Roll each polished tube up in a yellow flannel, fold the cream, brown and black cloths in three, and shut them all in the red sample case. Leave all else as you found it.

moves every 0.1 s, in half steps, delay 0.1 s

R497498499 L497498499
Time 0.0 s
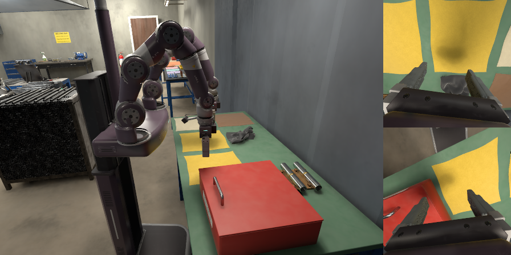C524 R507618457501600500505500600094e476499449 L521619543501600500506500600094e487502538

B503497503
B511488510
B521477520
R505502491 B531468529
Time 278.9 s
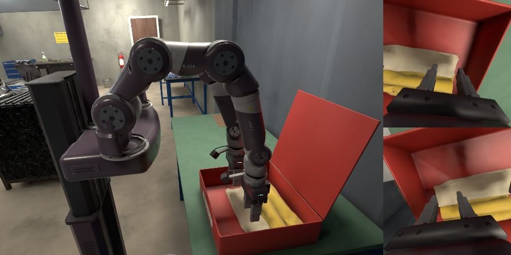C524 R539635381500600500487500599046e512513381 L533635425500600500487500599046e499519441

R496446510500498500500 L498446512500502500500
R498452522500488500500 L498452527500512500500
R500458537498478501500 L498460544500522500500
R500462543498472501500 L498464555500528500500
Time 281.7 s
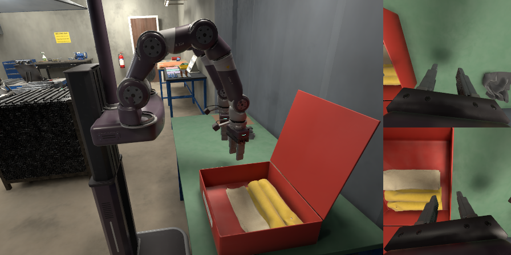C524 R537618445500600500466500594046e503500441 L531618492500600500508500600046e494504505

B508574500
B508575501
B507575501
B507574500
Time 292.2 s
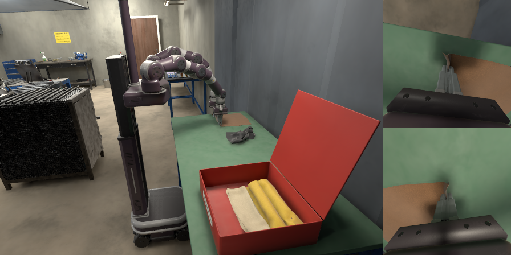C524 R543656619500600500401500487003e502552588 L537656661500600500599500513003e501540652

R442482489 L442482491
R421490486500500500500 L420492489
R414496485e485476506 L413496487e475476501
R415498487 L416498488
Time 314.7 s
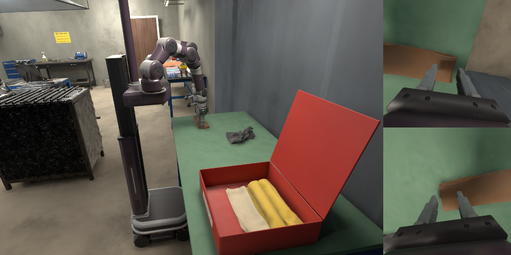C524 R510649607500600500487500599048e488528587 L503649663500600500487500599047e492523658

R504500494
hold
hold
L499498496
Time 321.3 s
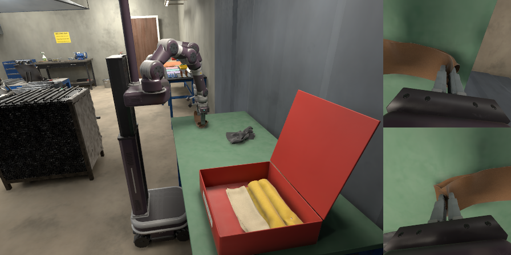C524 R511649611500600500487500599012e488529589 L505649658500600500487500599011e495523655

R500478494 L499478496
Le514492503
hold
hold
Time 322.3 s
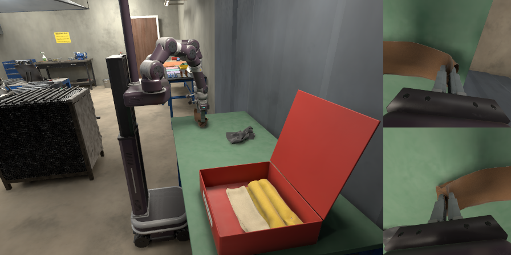C524 R511644610500600500487500599012e488525588 L505644658500600500487500599011e495518654

hold
hold
R499478487 L499476486
R499456475 L498454473
R499444466 L497444467
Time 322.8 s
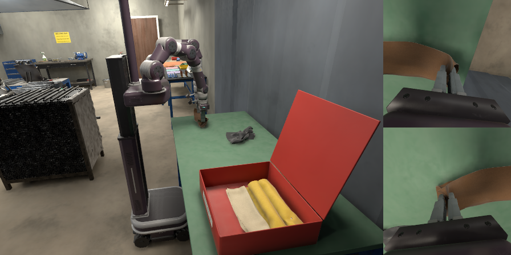C524 R511643610500600500487500599012e488524587 L505643657500600500487500599011e495517654

R500446463 L500446463
R502452456 L504452455
R504460445 L506460444
R505464436 L505464438
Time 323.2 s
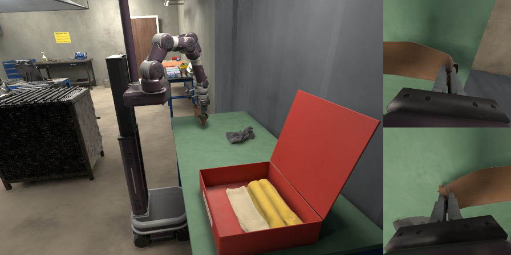C524 R511632602500600500487500599012e487513581 L505632649501600500487500599011e493506647

R506464433 L506462435
R506462433 L506462435
R506464433 L506464435
R507470431 L507470431500500500500
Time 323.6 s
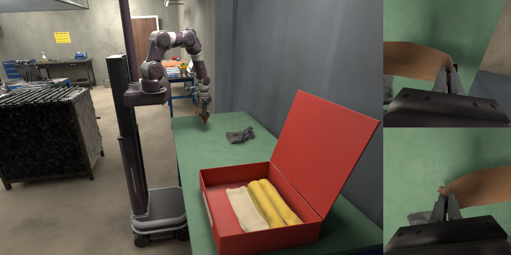C524 R513625589500600501487500599012e487505572 L506624636500600500487500599011e491499635

R506476424 L506476424
R507478420 L507478420
R509480419 L509478419
R507480420 L507480420
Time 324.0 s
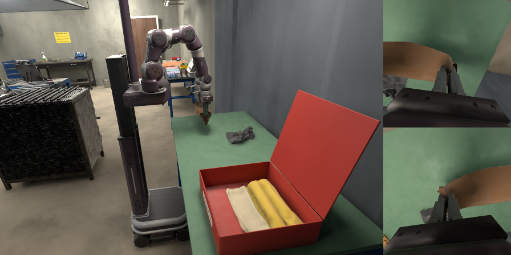C524 R515619574500600501487499599012e487499561 L508619621500600500487500599011e488495623

R507480420 L507482420
R507486422 L507486420
R507492420 L507492420
R509494419 L509494419
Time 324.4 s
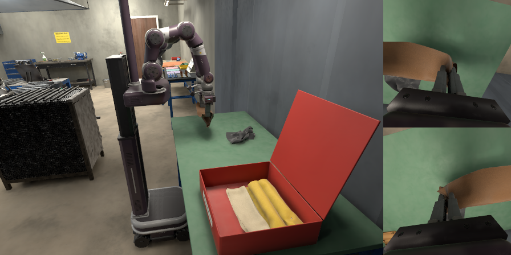C524 R516616557500600500487500599012e487495551 L510615604500600500487500599011e485494613

R509494419 L509496419
R507496420 L507496420
R506496424 L506496424500500500500
R505496453 L504496451
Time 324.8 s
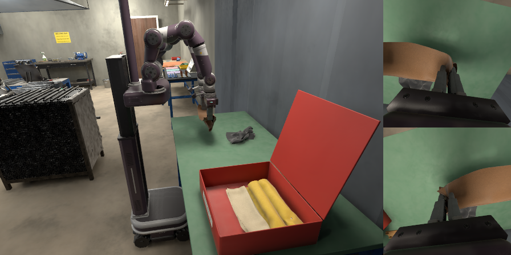C524 R518615540500600500487500599012e488494540 L512615587500600500487500599011e483496603

R501496482
R498498501500500500500
hold
hold
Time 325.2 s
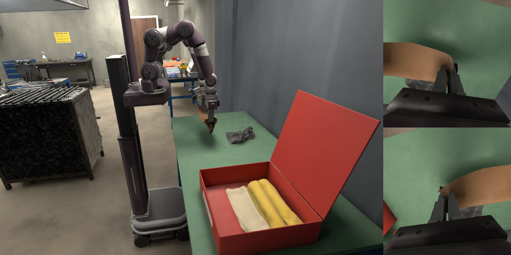C524 R519614533500600500487500599012e488495537 L512614581500600500487500599011e482497599

hold
hold
R499498503
hold
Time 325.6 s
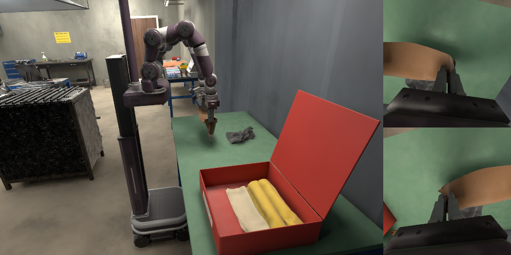C524 R519615533500600500488500599012e488495536 L512614581500600500487500599011e482497599

L498498505
hold
hold
hold
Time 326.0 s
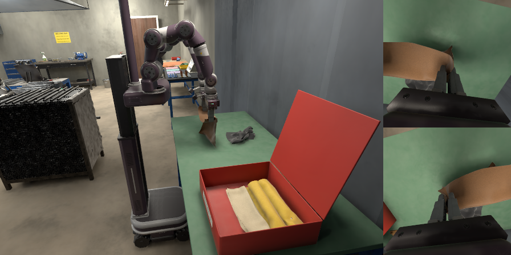C524 R519615534500600500487500599012e488495537 L512614581500600500487500599011e482497599

hold
B500497500
B499492500
B498485500
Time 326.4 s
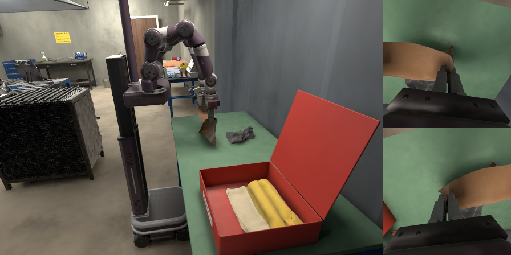C524 R519614534500600500488500599012e488495536 L512614581500600500487500599011e482497599

R499498496 B497479500
B497472500
B496466500
B495460500
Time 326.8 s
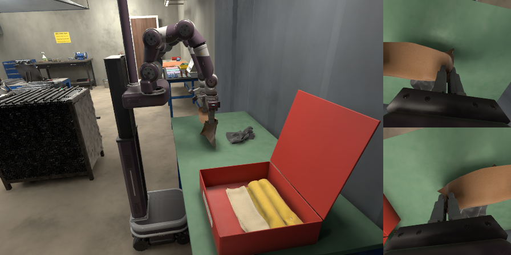C524 R519614526500600500487500599012e488495528 L513614573500600500487500599011e482497591

L499500498 B494455501
B494449501
B494445500
B493441500
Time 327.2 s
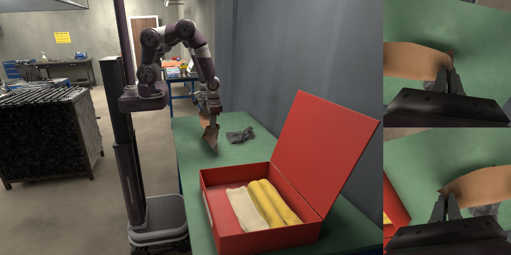C524 R520614507500600500487500599012e489495509 L513614555500600500487500599011e483497572

B492437500
B492434500
B492432500
B492430501
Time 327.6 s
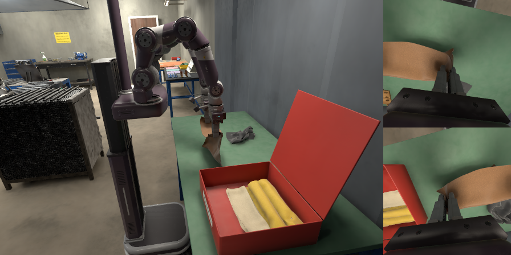C524 R520614481500600500487500599012e490495483 L514614528500600500487500599011e483497546

B491429501
B491429500
B491429500
B492429500
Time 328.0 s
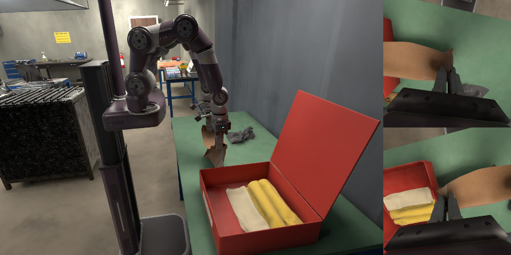C524 R521614451500600500487500599012e490495453 L514614498500600500487500599011e484497516

B492430501
B492433501
B492436500
B492439500
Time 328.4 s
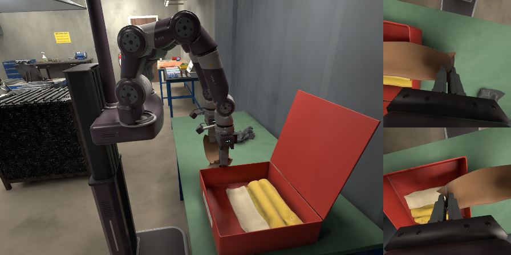C524 R522615421500600500487500599012e491495424 L515614469500600500487500599011e485497487

B493442500
B494446500
B494451500
B494456501
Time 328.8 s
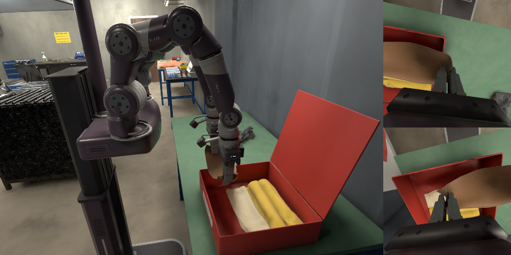C524 R522614397500600500487500599012e492495400 L516614444500600500487500599011e485497462

B495462501
B496468500
B497474500
B498480500
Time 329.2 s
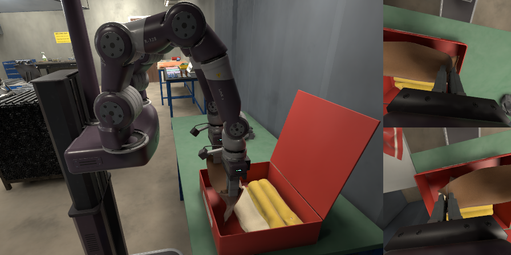C524 R523614380500600500487500599012e492494383 L516614427500600500486500599011e486497446

B499487500
B499494500
hold
hold
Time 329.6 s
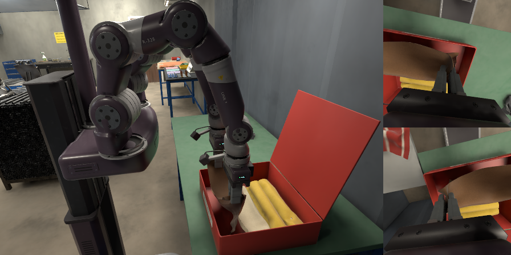C524 R523615374500600501487499599012e492495377 L516614421500600500486500599011e486497440

hold
hold
hold
hold
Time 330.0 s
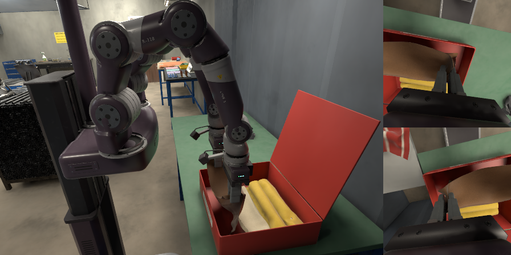C524 R523614374500600500487500599012e492495377 L516614422500600500486500599011e486497440

hold
hold
hold
hold
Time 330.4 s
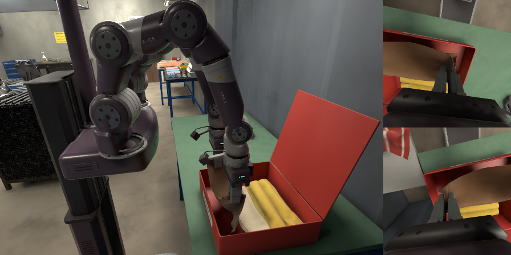C524 R523614374500600500487500599012e492495377 L516614422500600500486500599011e486497440

hold
R496462500 L498464501
R496426500 L497428503
R494408500 L496408506
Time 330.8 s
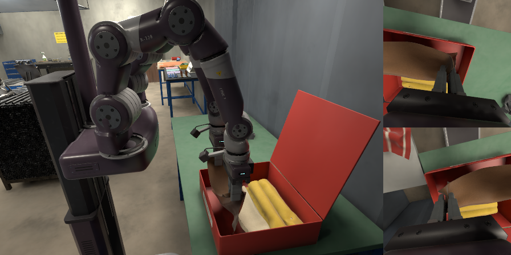C524 R523610374500600500487500599012e491493377 L517610421500600500486500599011e485496440

R492410501 L494410507500502500500
R494410500 L496412506
R496414501 L498414505
R494426513 L495426515
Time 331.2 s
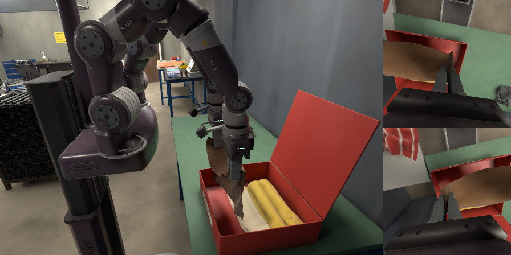C524 R522591374501600500487500599012e479481377 L516591423501600500487500599011e477484446

R490436523e466466511 L491436525e483482516
R488442530e472464511 L487444531e484486515
R485448534e477466511 L485446534e484486515
R482462546 L482460546
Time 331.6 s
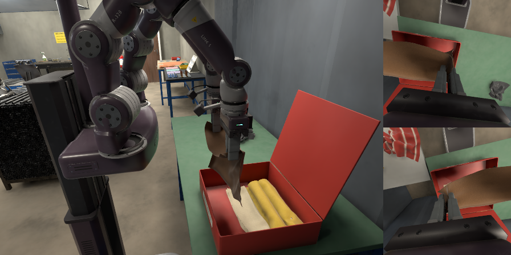C524 R521578378500600500487500599012e471474379 L514578427500600500487500599011e470476451

R478478558 L478476558
R477486565 L477486565
R477488567 L477488567
R478492575 L480492575
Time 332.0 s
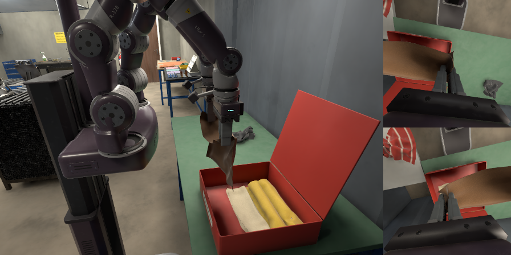C524 R517573390500600499487501599012e466470383 L511574439501600499487501599011e463471459

R480498584 L481498583
R480500590 L482500589
R481500592 L482502591
R481500592 L481502592501500502500
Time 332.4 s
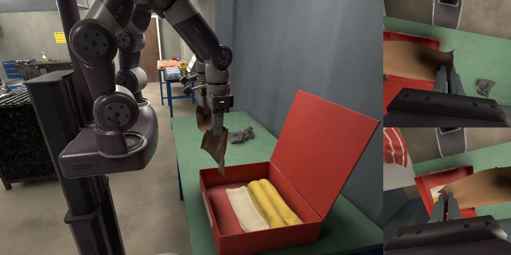C524 R513573407500600499487501599012e465470388 L507573456501600499487501599011e459468466

R482502591 L482502591
R480502590 L482500591
R480502590 L482502589
R480502590 L482502589
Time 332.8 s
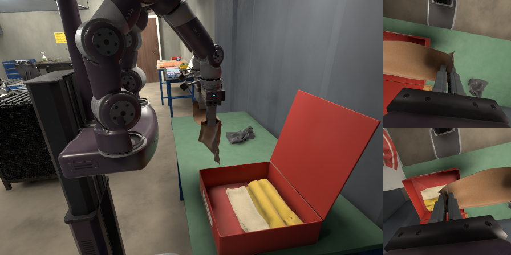C524 R510574426500600499487501599012e466471395 L504574475500600498488502599011e456467473

R481502587 L483502587
R482506574500500500500 L484504573
R484508558 L484508558
R486510551 L485510549
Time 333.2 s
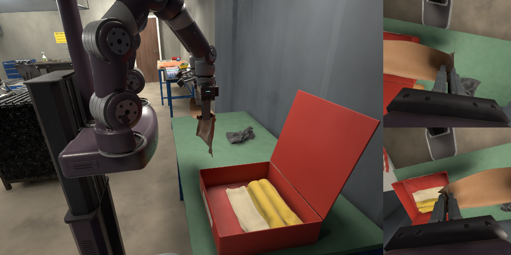C524 R507575443500600499487501599012e468474404 L501575492500600499487501599011e455467479

R485510545 L485510545
R490506528 L491506527
L496502510
R497500499
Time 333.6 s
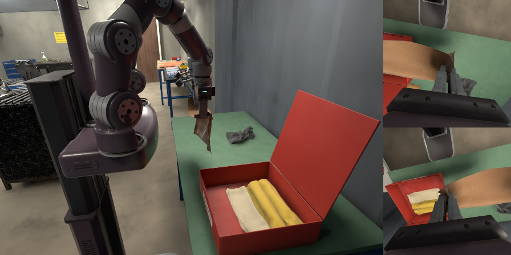C524 R505577451500600499487501599012e469476409 L499577500500600500487500599011e456468483

hold
hold
hold
R499498496 L499498498
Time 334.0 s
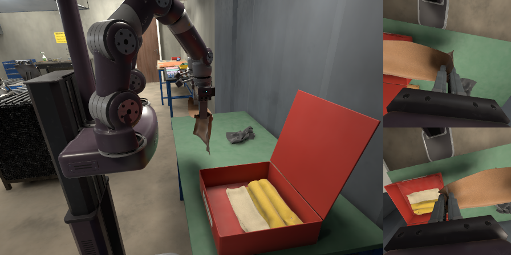C524 R505577451500600500487500599012e469476410 L498577500500600500487500599011e456468483

L499498496
hold
hold
hold
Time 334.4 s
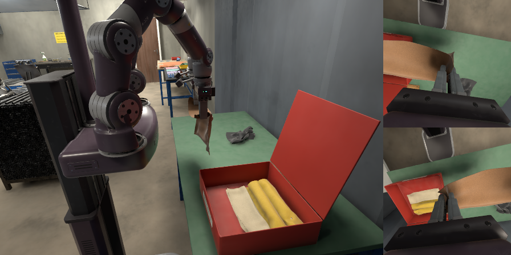C524 R505577450500600499487501599012e469476409 L499577499500600500488500599011e456468483

hold
B500503500
B500514498
B501530496
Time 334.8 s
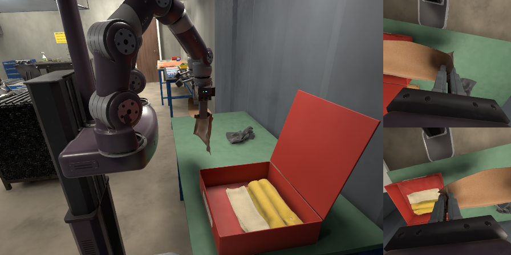C524 R505577451500600500487500599012e469476410 L499577500500600500487500599011e456468483

R497498508 B501542495
B501546495
B501541496
B500529497
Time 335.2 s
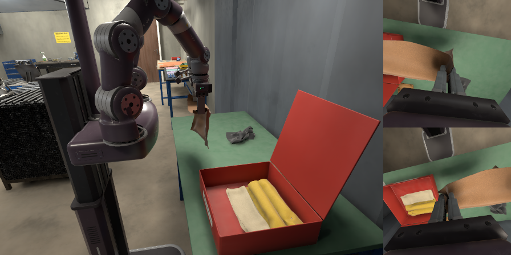C524 R503577468500600499488501599012e467476424 L497577517500600500489500599011e455468498

hold
hold
hold
hold
